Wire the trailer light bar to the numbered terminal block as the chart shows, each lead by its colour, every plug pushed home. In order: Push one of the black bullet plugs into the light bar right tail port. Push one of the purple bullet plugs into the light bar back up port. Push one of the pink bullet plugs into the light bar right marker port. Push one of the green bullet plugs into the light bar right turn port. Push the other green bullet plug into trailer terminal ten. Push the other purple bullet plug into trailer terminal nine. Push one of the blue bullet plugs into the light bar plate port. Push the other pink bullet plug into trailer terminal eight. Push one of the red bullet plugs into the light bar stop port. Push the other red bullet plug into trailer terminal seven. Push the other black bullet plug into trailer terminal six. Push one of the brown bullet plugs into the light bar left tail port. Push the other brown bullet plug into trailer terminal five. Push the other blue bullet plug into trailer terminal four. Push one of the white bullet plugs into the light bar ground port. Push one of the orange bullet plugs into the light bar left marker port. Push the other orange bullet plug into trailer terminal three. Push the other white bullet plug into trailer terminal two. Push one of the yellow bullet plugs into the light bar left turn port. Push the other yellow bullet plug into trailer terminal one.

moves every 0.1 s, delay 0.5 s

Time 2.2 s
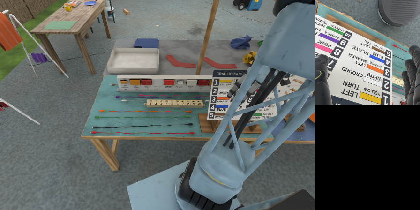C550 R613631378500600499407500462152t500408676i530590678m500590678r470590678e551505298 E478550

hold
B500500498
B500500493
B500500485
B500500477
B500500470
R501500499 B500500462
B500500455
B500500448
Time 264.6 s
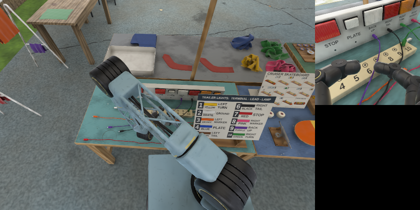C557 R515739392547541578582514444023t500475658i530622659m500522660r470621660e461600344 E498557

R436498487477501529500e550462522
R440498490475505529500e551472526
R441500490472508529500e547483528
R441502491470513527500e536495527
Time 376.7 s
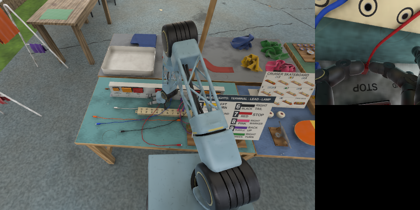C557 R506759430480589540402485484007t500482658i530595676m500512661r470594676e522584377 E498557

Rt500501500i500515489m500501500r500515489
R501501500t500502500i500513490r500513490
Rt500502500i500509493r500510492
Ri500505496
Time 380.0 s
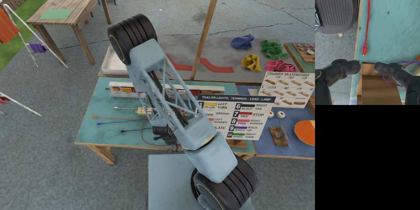C557 R532744336534594508491495599023t500475658i530624657m500522660r470625657e484568350 E498557

R507543500500498501500
R508532499
R509521500
R507510501
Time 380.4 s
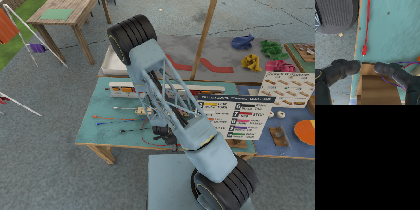C557 R532746337534594508491495599023t500475658i530624657m500522660r470625657e484570352 E498557

hold
hold
Rt500499502
hold
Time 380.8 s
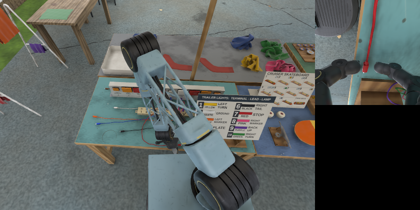C557 R535762336534594508489496599023t500475658i530624657m500522660r470625657e488589364 E498557

R501502500
hold
Rt500498503
hold
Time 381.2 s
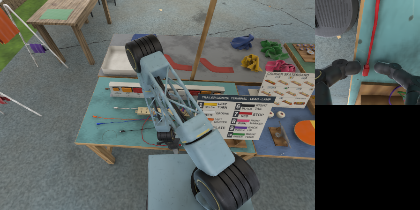C557 R537765336533594508489496599022t500477656i530624657m500522660r470625657e490592366 E498557

R502503500
Rt500497503
Rt500501502m500497500
R501502501t500503501m500495500
Rm500495500
R501502501t500503501m500495500
Rm500495500
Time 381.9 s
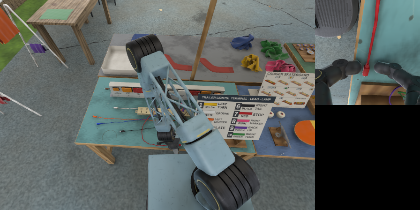C557 R537765336533594508489496599022t500477657i530624657m500522660r470625657e490592367 E498557

Rt500502501m500495500
Rt500503501m500495500
R501503501m500495500
Rt500503501m500495500
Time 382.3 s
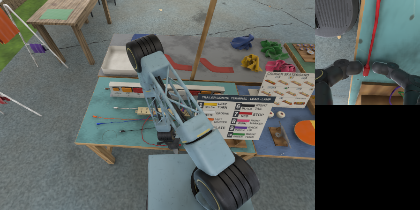C557 R537765336533594508489496599015t500479657i530624657m500518660r470625657e490592367 E498557

Rt500503501m500495500
Rt500501500i500499501m500497498r500499501
Rt500504498i500494505m500492495r500494505
Rt500507496i500493506m500486491r500493506
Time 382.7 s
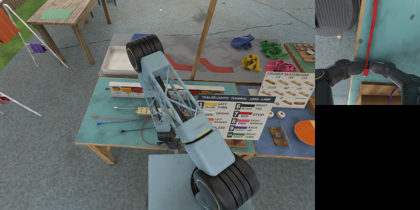C557 R537765336533594508489496599007t500482657i530624657m500512660r470625657e490592367 E498557

Rt500508496i500493506r500492506
Rt500509496i500492506m500485491r500492506
Rr500492506
Ri500492506r500492505
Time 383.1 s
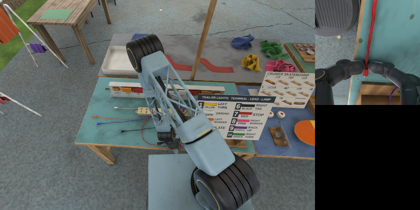C557 R537765336533594508489496599005t500483657i530624657m500511660r470624657e490592367 E498557

Rr500492505
Ri500492506r500492505
R500498501500500500500r500492505
R498489506501500500500r500492505
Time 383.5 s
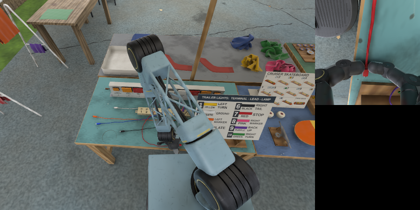C557 R537765336533594509489495599005t500483657i530621660m500511660r470615665e491592367 E498557

R496479513504502501500i500492506r500491504
R490467525512510502500t500507496i500492505m500487492
R485460534519518504500t500505498i500492505m500491496r500495502
R483459539524524505500t500506497i500492505m500490494
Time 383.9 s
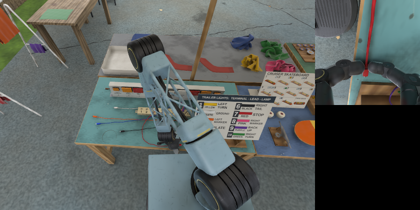C557 R537765336532594509489494599004t500483657i530620661m500511660r470605671e491592367 E498557

R484462538525525506500i500492505m500488494
R486465535526525507500t500508496i500492504m500487492
R488466532526525508500t500509495i500491504m500486491
R492467530526526509500i500493503m500485491
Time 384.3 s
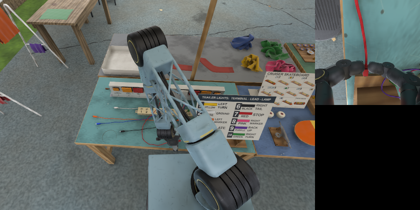C557 R534755343531593517498483599004t500483657i530610668m500510660r470595676e493583365 E498557

R493468528526526510500t500510495m500484491
R496468528526525512500
R497469527526524513500
R501470528527525514500
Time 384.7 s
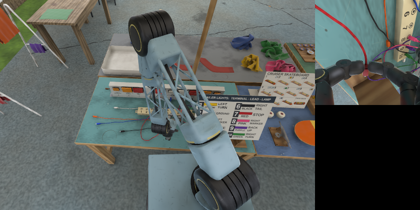C557 R528740358532587537532453582004t500483658i530600674m500510660r470594676e497568360 E498557

R504472529527525514500
R508476532528526515500
R512481535528526515500
R516493537528526515500
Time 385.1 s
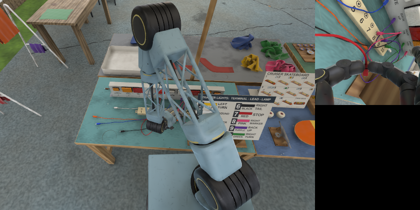C557 R526727370536577553564438545004t500483658i530595676m500510661r470594676e501561357 E498557

R517507538528525515500
R513526534526522515500e479548518
R508540529525519514500e462559513
R501548521522516512500e448566504
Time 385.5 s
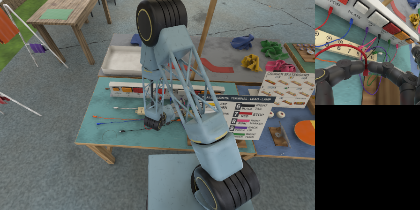C557 R527716382543563565584446496004t500483658i530595676m500510661r470594676e505558357 E498557

R499552517520513510500e453569502
R499549513515509507500e469564504
R500545507508505504500e486553507
R501531503e494534505
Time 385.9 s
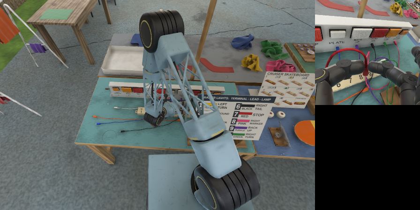C557 R533720397554549569584474453004t500483658i530595676m500510661r470594676e504569364 E498557

R500516500
hold
Rt500507496i500499501m500488493
Rt500505497m500492495
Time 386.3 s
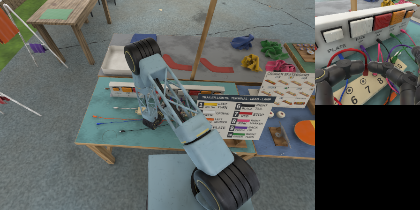C557 R534739404560538570576498435004t500483658i530595676m500510661r470594676e488595366 E498557

hold
hold
hold
R500500501
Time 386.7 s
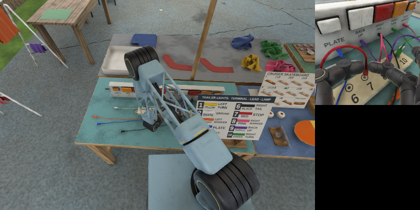C557 R534746404560538570576499435004t500483658i530595676m500510661r470594676e486604367 E498557

hold
hold
hold
R500501499502500500500
R500503499504500498500
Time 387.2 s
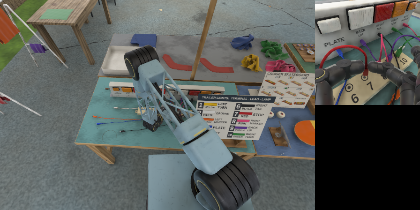C557 R534746404560539570576499435004t500483658i530594677m500510661r470594676e486604367 E498557

R499504499505500497500
R499503499505501496500
R500502498504501497500
R500502499503500498500
R500503500
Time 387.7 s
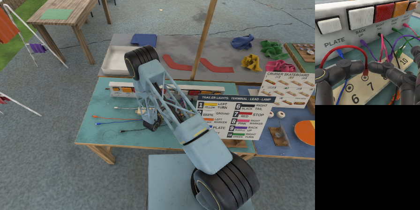C557 R534746404560538570576500435004t500483658i530594677m500510661r470594676e486604367 E498557

hold
R500502500
R500502500
R500503500
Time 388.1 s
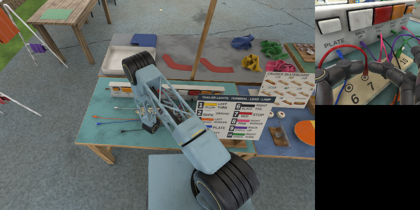C557 R533747404562531572575500434004t500483658i530594677m500510661r470594676e483610366 E498557

hold
R500502500
R500502500
R500503500
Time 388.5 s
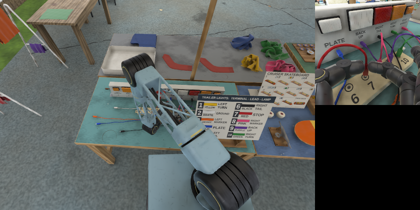C557 R533748404562530572576501435004t500483658i530594677m500510661r470594676e482612366 E498557

R500503500t500506497i500501499m500489494r500501500
R501503500t500507497m500488493
R501503500t500508496m500486492
R501503500t500509495m500485491
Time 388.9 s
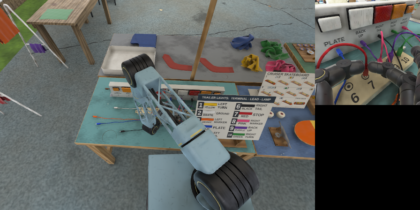C557 R533749404562530572576501435004t500483658i530594677m500510661r470594676e482613366 E498557

R500503500t500510495m500484490
R500504500t500511494m500483489
hold
hold
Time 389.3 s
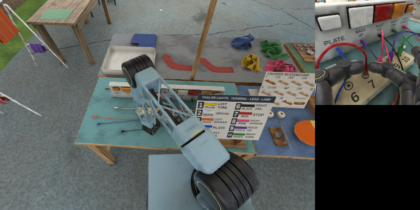C557 R533749404562529572576501435004t500483658i530594676m500510661r470595676e482614366 E498557

R501504500
hold
hold
hold
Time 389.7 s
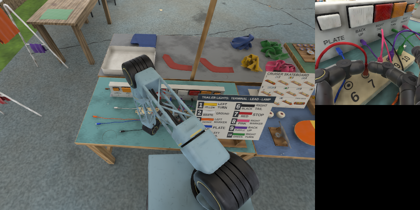C557 R533750404562529573576501435004t500483658i530595676m500510661r470595676e482615366 E498557

hold
hold
R501504500
hold
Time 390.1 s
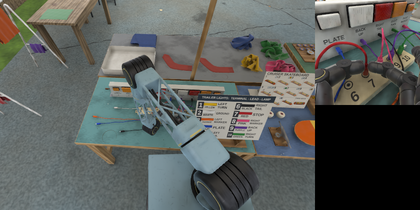C557 R533750404562529573576501435004t500483658i530595676m500510661r470595676e482615367 E498557

R501505500
hold
hold
hold
R501503500
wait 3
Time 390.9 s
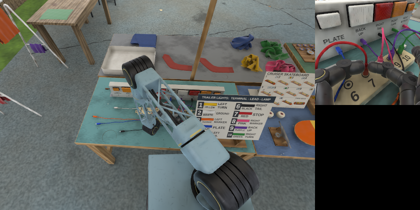C557 R533751404562529573576501435004t500483658i530595676m500510661r470595676e482615367 E498557

R501504500
hold
hold
R501504500
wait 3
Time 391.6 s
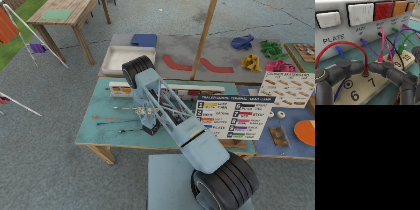C557 R533751404562530572576501435004t500483658i530595676m500510661r470595676e482616367 E498557

R500500500t500510494i500502500m500484490r500501499
Rt500504497i500511495m500493494r500511494
R501500500t500496500i500521488m500505498r500524486
Rt500493501i500522486m500511499r500522486
Rt500492501i500518487m500513500r500516489
Rt500493500i500512491m500509501r500506494
Rt500497499r500505496
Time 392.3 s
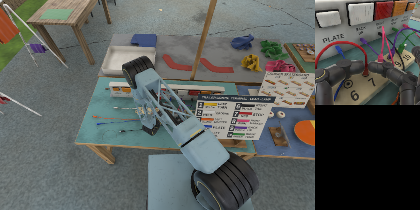C557 R533751404562530572576501435004t500483658i530595676m500510661r470595676e482616367 E498557

Rt500500499r500505496
Rt500501500
R495497494r500505496
R487493485
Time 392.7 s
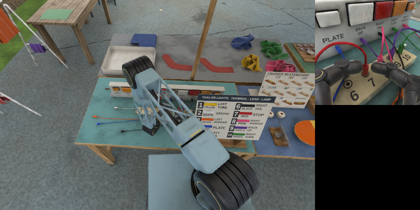C557 R533751404562530572576501435017t500478658i530618662m500519660r470617664e482616366 E498557

R476485473
R467477463
R463471461498501504500
R463471467494501510500
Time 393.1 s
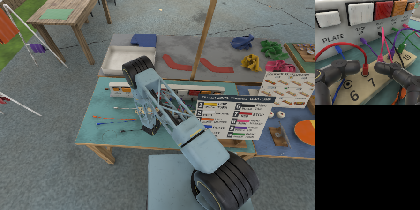C557 R533751404562530572576501435024t500475657i530624657m500522660r470621660e482616366 E498557

R464472473491502516500
R463476477488504521500
R459480478487507525500
R456485481486510529500
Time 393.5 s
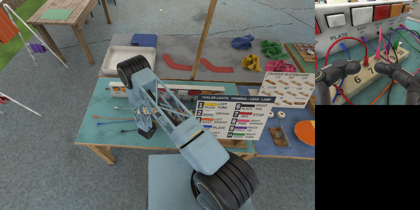C557 R525746394562530573576501435023t500476658i530624657m500523660r470624657e477611362 E498557

R453490483484513533500
R450495485482515536500
R449498486480517538500
R449501487479518538500
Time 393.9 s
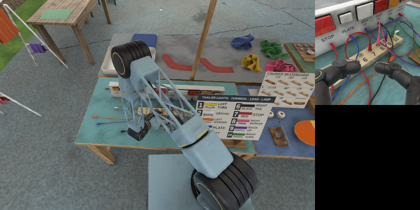C557 R510735382556549567574508433023t500476658i530624657m500523660r470625657e480588358 E498557

R449504488478518538500
R446509488477516537500
R443516488475514535500
R442521489477511532500
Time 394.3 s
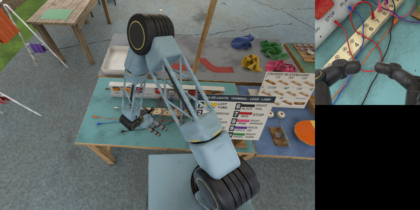C557 R491732374537581546555521419023t500476658i530624657m500523660r470625657e500567360 E498557

R445525491483505524500
R456523492490500516500
R473514495
R491505499498499504500
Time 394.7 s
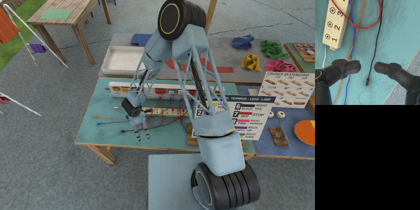C557 R469734367500599515523515404023t500476658i530624657m500523660r470625657e523564368 E498557

hold
hold
R498518502500498501500
R497535502500497500500
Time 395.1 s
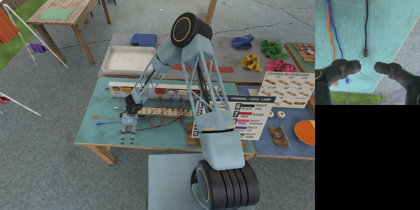C557 R447743361470595493512496401023t500476658i530624657m500523660r470625657e532581378 E498557

R497546502500496500500
R495542503501495500500
R494533501
R492521499
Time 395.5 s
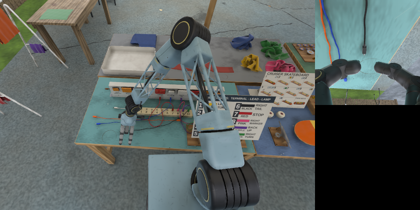C557 R444744361467594491513495401023t500476658i530624657m500523660r470625657e533584379 E498557

R494509499
R497502500500500501500
hold
Rt500499501
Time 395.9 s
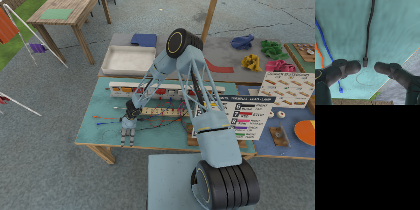C557 R443759362467594489518495402023t500476658i530624657m500523660r470625657e529598383 E498557

hold
R500501500
R499502500t500498501
hold
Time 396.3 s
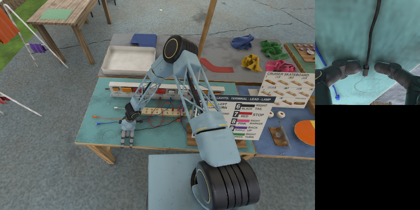C557 R441765362467594489519495402023t500476657i530625657m500523660r470625657e526603384 E498557

Rt500498502
Rt500497502
R499502500
Rt500501501m500497500
Rt500503501m500495500
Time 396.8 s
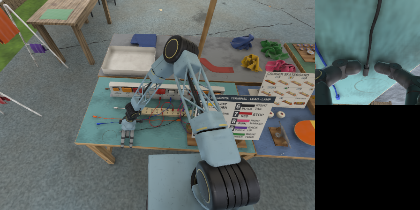C557 R441765362467594489519495402022t500477657i530625657m500523660r470625657e526604384 E498557

hold
R499503499t500503501m500495500
Rm500495500
Rt500502501m500495500
Rt500502501m500495500
Rt500503501m500495500
Rm500495500
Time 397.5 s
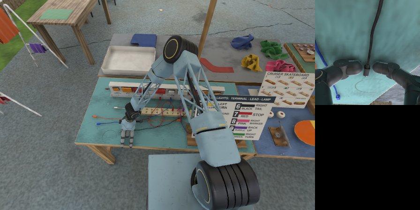C557 R440765362467594489519496402016t500479657i530626656m500519660r470625657e526604384 E498557

Rt500503501m500495500
Rt500500501m500498499
Rt500503499i500495504m500493496r500496503
Rt500507496i500493506m500488492r500493506
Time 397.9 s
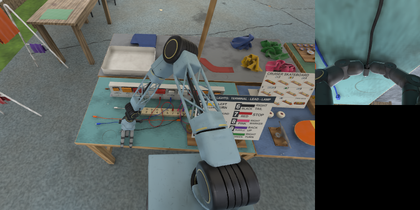C557 R440765362467594489520496402009t500481656i530626656m500513660r470625657e526604384 E498557

Rt500508496i500493506m500486491r500493506
Rt500509496i500493506m500485491r500492506
Ri500493506r500492506
Ri500493506r500492506
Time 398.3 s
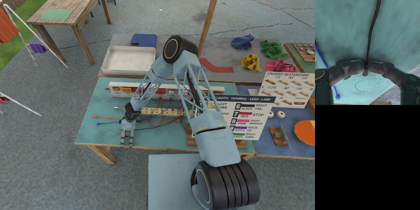C557 R440765362467594489520496402005t500482657i530626656m500511660r470625657e526604384 E498557

R499503500i500492506r500492505
Rr500492505
R500498500500500500500r500493504
R503488502501500500500i500492506r500492504
